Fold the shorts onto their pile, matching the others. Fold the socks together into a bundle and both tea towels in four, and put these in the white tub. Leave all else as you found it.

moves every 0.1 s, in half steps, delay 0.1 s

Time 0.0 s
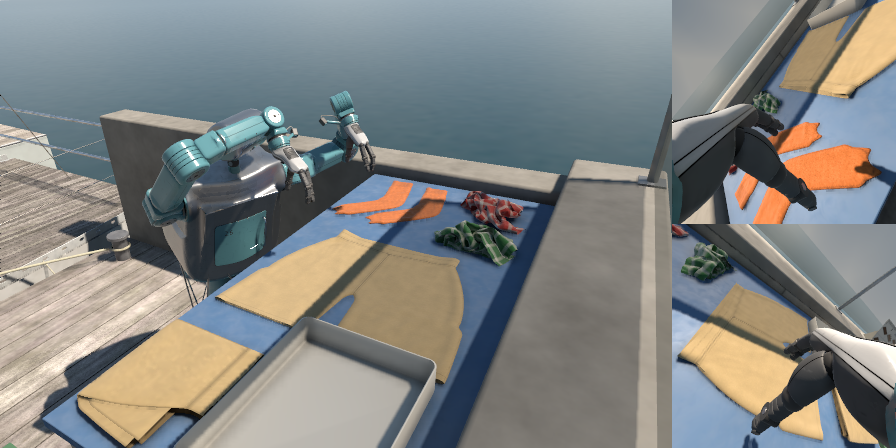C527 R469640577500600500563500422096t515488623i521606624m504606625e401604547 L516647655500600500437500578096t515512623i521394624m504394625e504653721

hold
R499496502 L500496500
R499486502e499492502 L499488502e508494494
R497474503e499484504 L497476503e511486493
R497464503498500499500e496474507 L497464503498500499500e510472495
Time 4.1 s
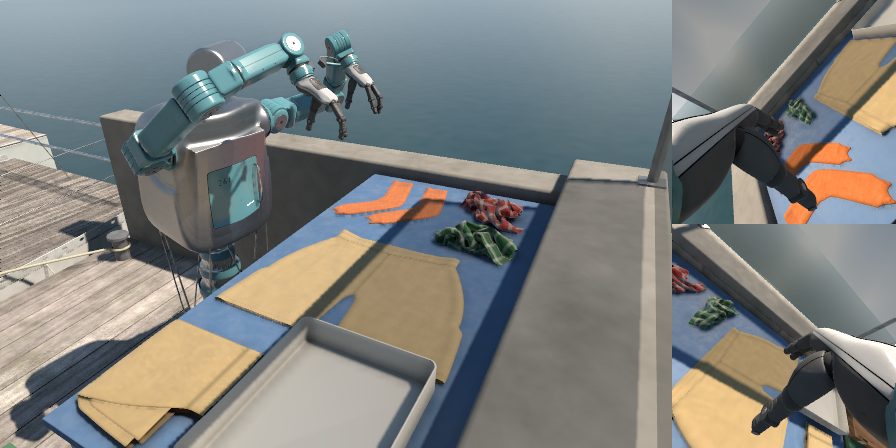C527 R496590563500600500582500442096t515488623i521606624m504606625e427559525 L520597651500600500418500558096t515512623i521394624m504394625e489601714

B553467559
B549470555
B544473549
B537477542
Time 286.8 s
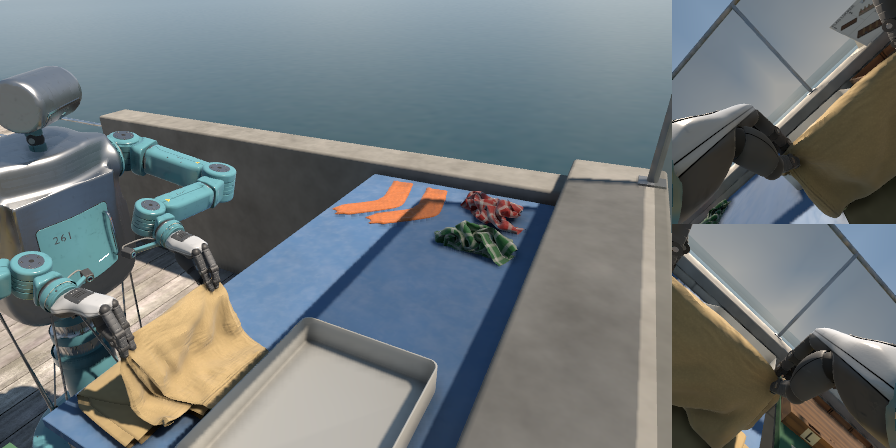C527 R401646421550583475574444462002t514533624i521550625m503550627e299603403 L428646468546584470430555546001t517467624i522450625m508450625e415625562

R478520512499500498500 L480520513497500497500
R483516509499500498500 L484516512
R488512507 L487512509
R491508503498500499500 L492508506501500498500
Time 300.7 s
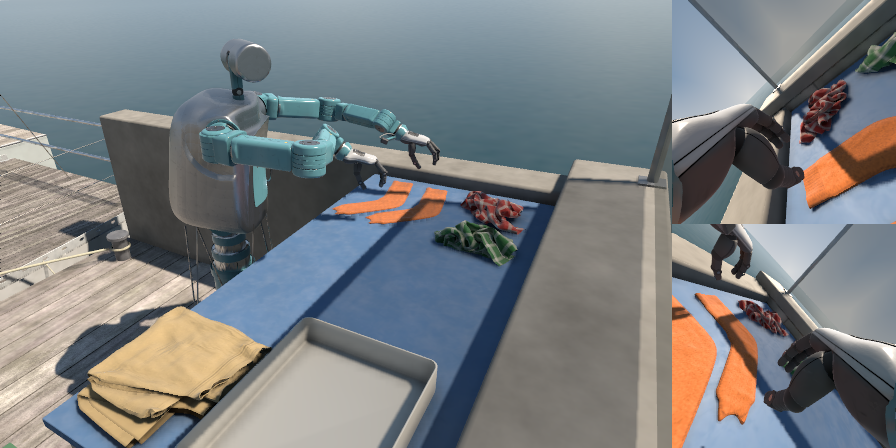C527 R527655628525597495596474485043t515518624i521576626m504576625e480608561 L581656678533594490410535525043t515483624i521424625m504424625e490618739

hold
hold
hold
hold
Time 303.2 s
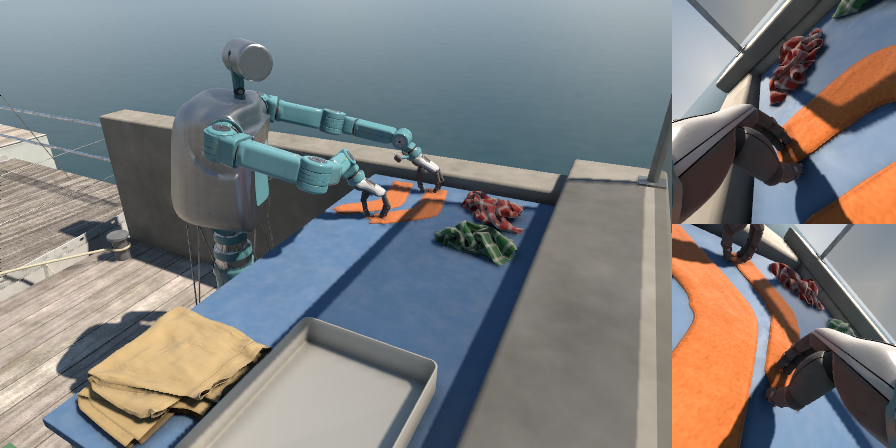C527 R529686634502600500598498483032t515523625i521570625m504570625e482623569 L586685684505600498405506531032t515476624i521430626m504429625e494625715

Rt500505500i500494500m500495500 Lt500495500i500506500m500505500
Rt500505500i500495500m500495500 Lt500494500i500506500m500505500
Rt500505500i500494500m500495500 Li500506500m500505500
Rt500505500i500494500m500495500 Lt500494500i500506500m500505500
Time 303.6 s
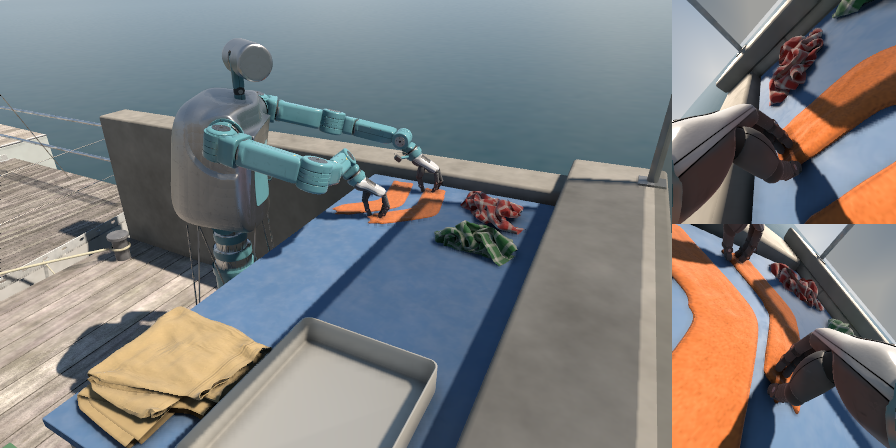C527 R530686634502600500598498483019t515530625i521564626m504564625e482623570 L586685684505600498405505531022t515473625i521437626m504436625e494625714

Rt500505500i500494500m500495500 Lt500493500i500506500m500506500
Rt500505500i500494500m500495500 Lt500493500i500506500m500506500
Rt500505500i500494500m500495500 Lt500492499i500507499m500506499
Rt500506500i500493500m500495500 Lt500491499i500507499m500506500
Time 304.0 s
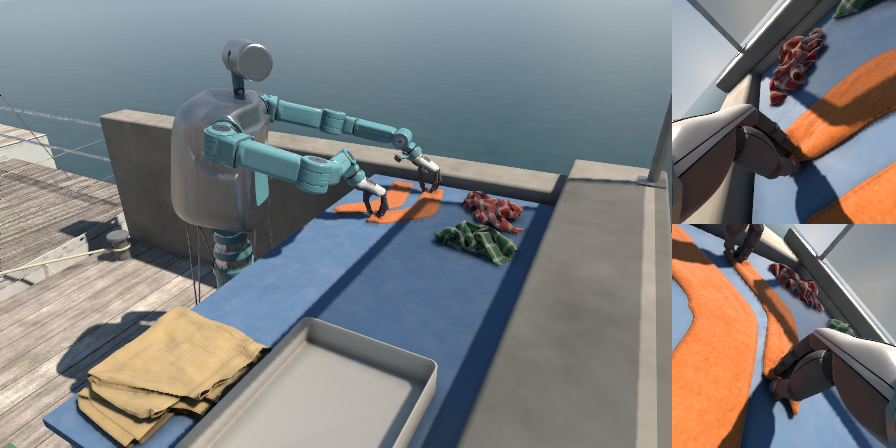C527 R530685634502600500598498483006t515536625i521557626m504558625e482623570 L586685684505600498405505531009t515468625i521445626m504444626e494625714

Rt500506500i500493499m500495500 Lt500492499i500506499m500505500
Rt500507500i500492498m500494500 Lt500493499i500505499m500505500
Rt500508499i500495499m500494500 Lt500493500m500506500
Rt500504499m500494500
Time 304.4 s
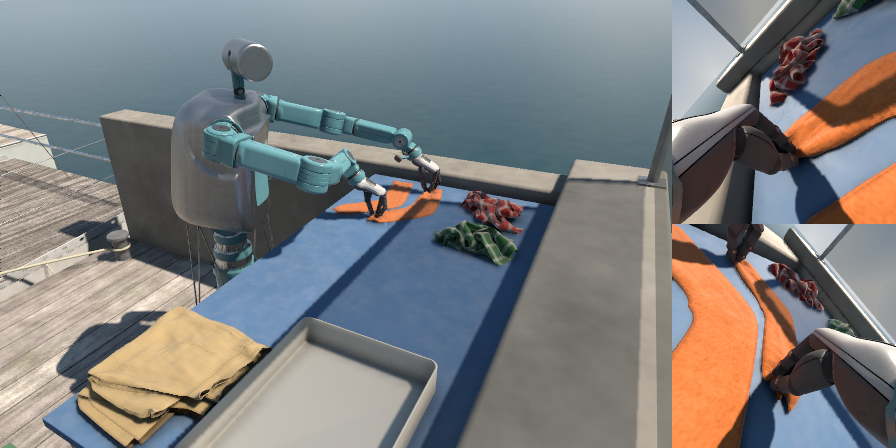C527 R530685634502600500598498483000t515538626i522553626m504554626e482623570 L586685684505600498405506531000t515463625i522449626m504448626e494625714

Rt501512496i499492497m500496498 Lt501483494i498510496m501505497
Rt502526490i498483493m500492495 Lt503469486i497519491m501510494
Rt504539482i497476488m501489493 Lt505459478i496526486m502513492
Rt506543478i498473486m501488493
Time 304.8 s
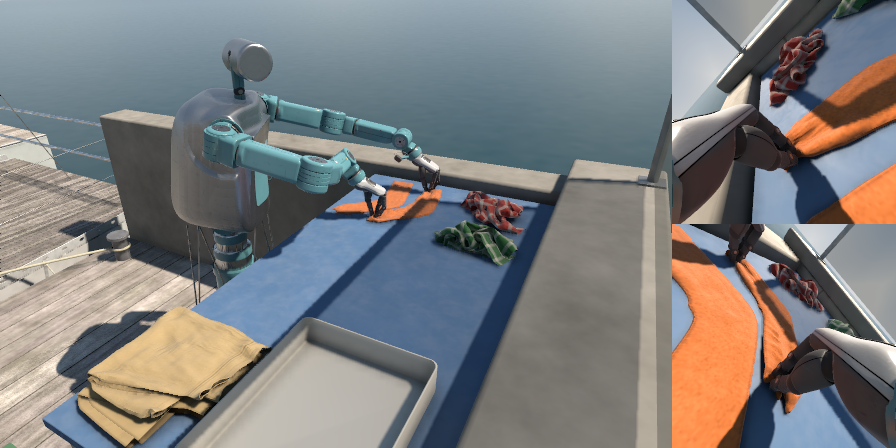C527 R530685634502600500598498483000t514537626i520551626m504550625e482623570 L586685684505600498405506531000t515461625i521451625m503451625e494625714

L502506501t506463480m503512493
R502506499
hold
L504506501i496521488
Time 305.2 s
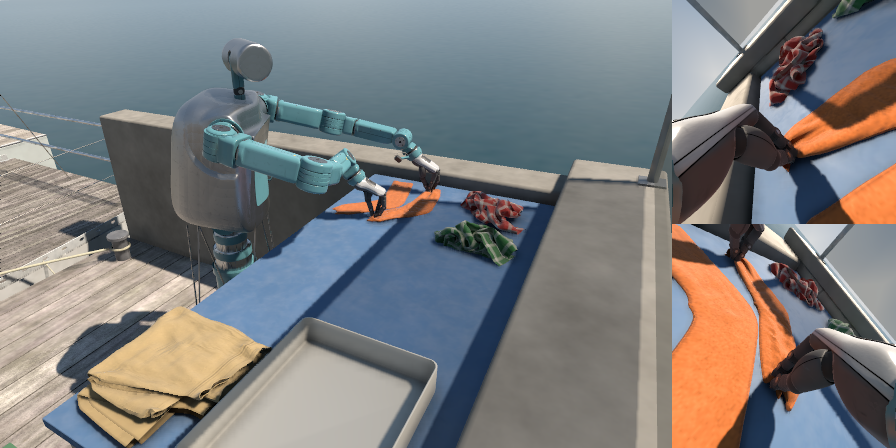C527 R530685634502600500598498483000t515538626i521551626m506550625e482623570 L586685684506600498405506531000t514457624i521455624m504451625e494625713

R502506499 L504506499
R504506499
L502506499
hold
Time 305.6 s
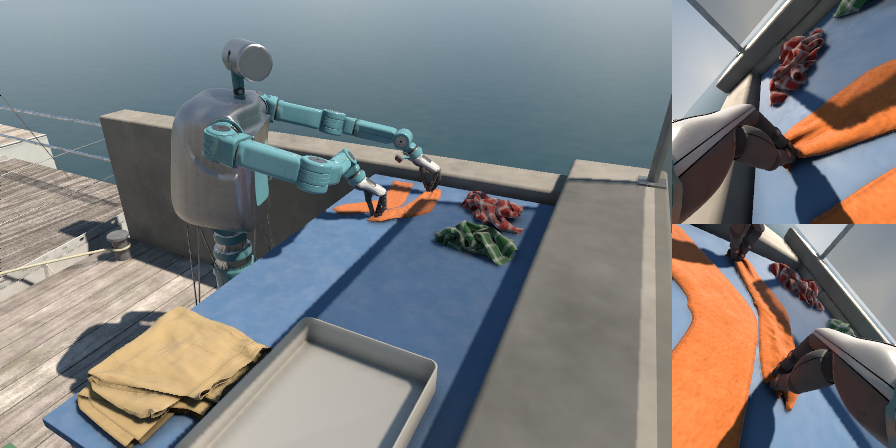C527 R530685634502600500598498483000t515538626i521551626m506550625e482623570 L587685684505600498405506531000t514457624i522455624m505451625e494625710

R502506499 L502506499e500494466
R504506499 Le496492457
R505506497
L500508500
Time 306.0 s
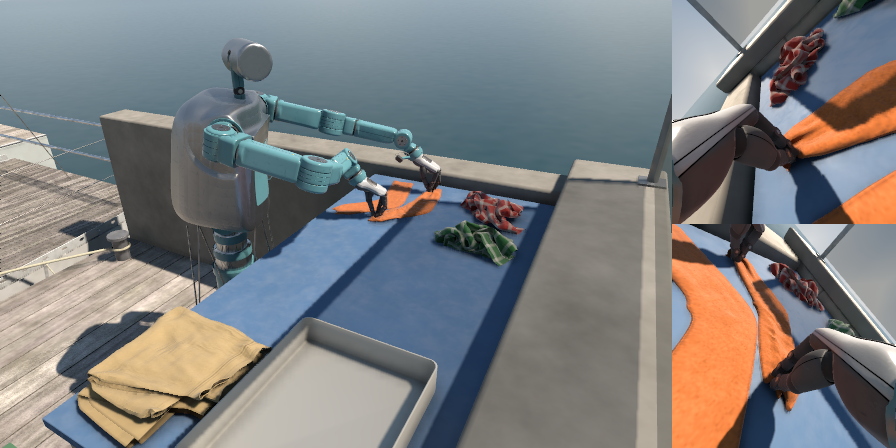C527 R531685634502600500598498483000t515538626i521551626m506550625e482623570 L587685684505600498405506531000t514457624i522455624m505451625e493623705

L500506500e499502489
R503506497 Le499500483
hold
hold
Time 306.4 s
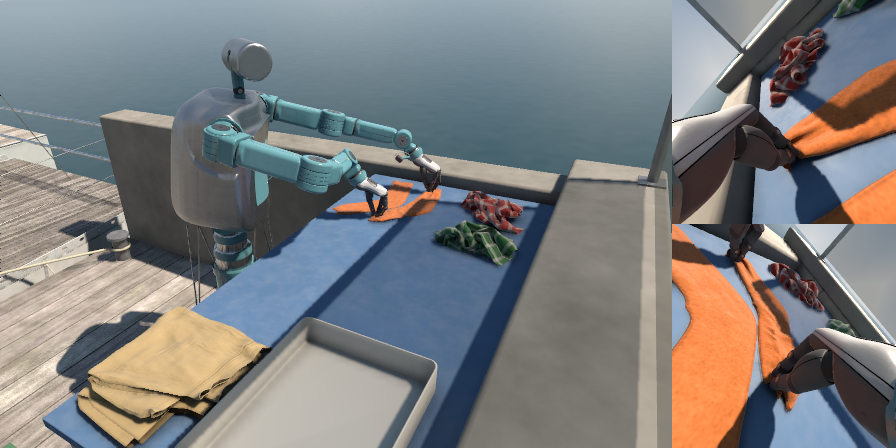C527 R531685634502600500598498483000t515538626i521551626m506550625e482623570 L587685684506600498405506531000t514457624i522455624m505451625e493623702

R502506499
hold
hold
R501496498499500498500 L508492500499500498500e506506550
R501488498500500494500 L504486499499500496500e507508596
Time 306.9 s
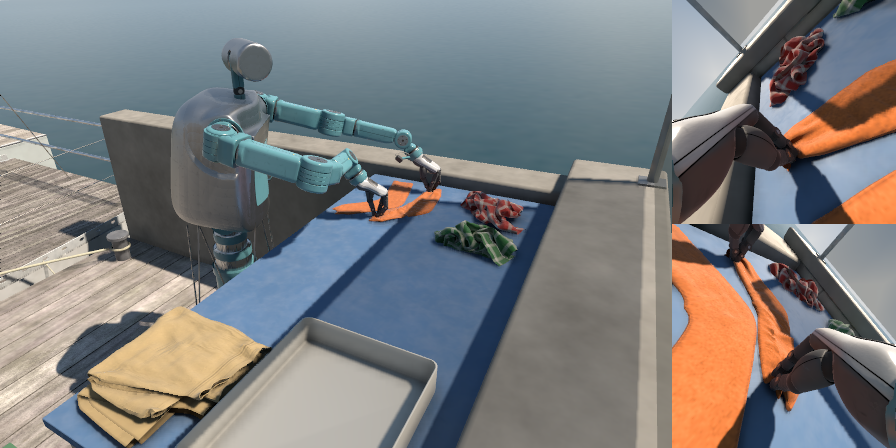C527 R531685634502600500598498483000t515538626i521551626m506550625e482623570 L587685684506600498405506531000t514457624i522455624m505451626e493623706

R500474500498500491500 L497474503498500493500e504500606
R498460499497500489500 L491466502497500491500e499488585
R496450501498500487500e503472497 L493452502493500488500e497480572
R496446501496500484500e503470497 L493446502494502486500
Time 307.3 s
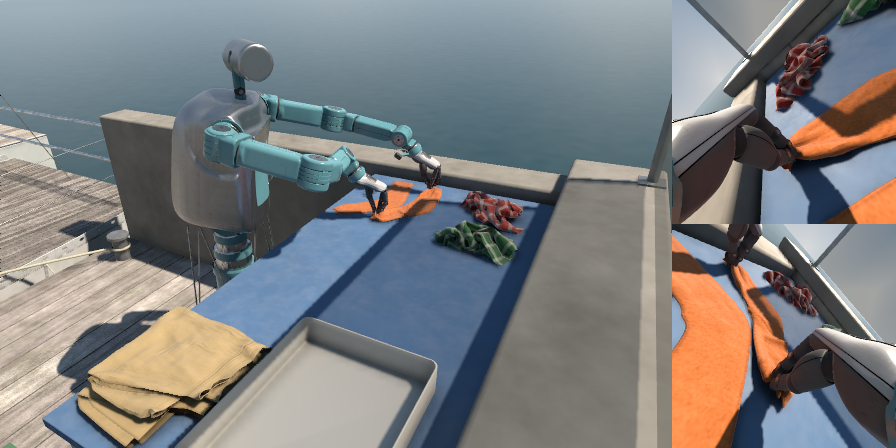C527 R531680633508600499598492483000t515538626i521551626m506550626e482621569 L587680684511599497405511530000t514457624i522455624m505451626e494623721

R495442503496500484500e503472497 L493440504494502486500
R493442504498500485500e502474499 L491442503496500486500
R491442503498502485500 L492442506496500486500
R490444505496500486500 L490444505496500486500
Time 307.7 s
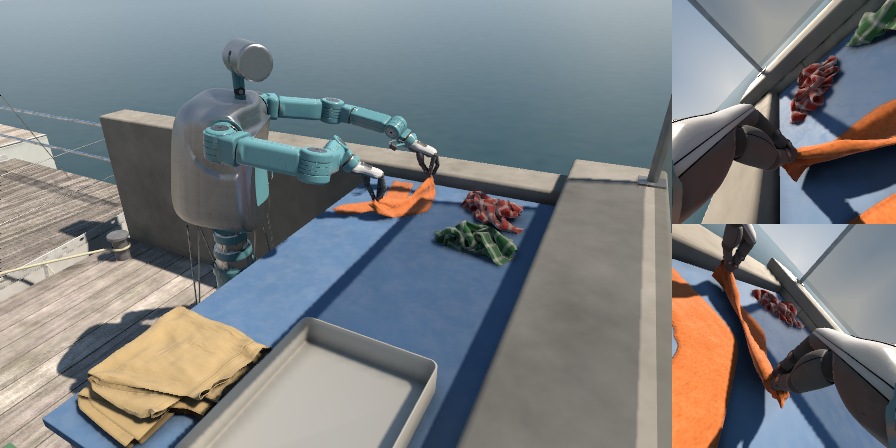C527 R530667634520598497596479483000t515538626i521551626m506550626e483614568 L586667684522597493408523530000t514457624i522455624m505451626e492617736

R489452507497500489500 L489450507495500488500
R489460507499500489500 L490458505495500490500
R492470506498500491500 L493470504496500493500
R494478505 L494480505499500496500
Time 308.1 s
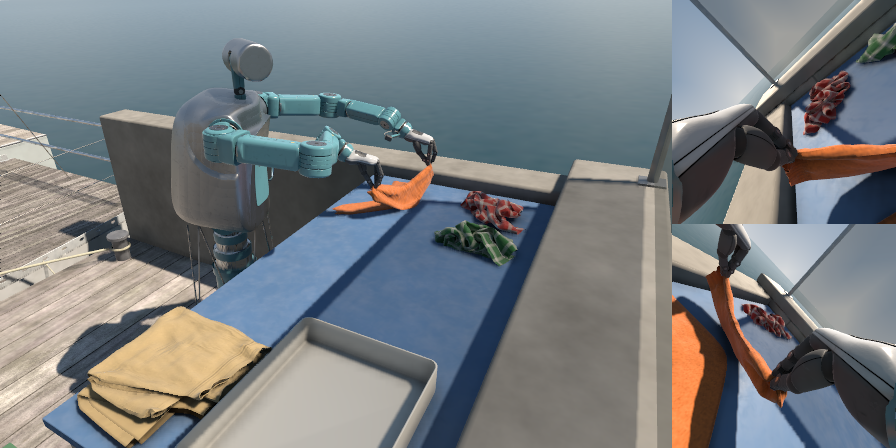C527 R529657635528596495594472483000t515538626i521551626m506550626e483611569 L584657686530595490410531529000t514457624i522455624m505451626e490615742

R497488503499500498500 L497490503
hold
Lm501514492
Lt506466481
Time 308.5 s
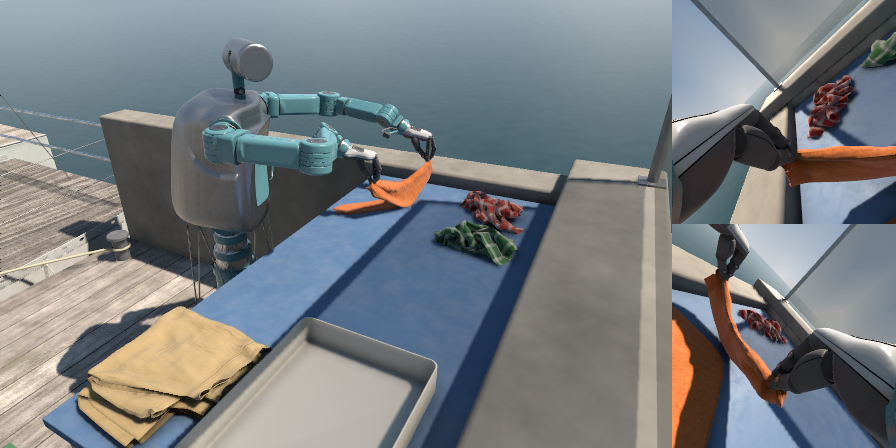C527 R528654636531595495594469483000t515538626i521551626m506550626e484610569 L583654686532594490410533529000t513456624i522455624m505451626e489614744

hold
hold
L501500498
R498502499
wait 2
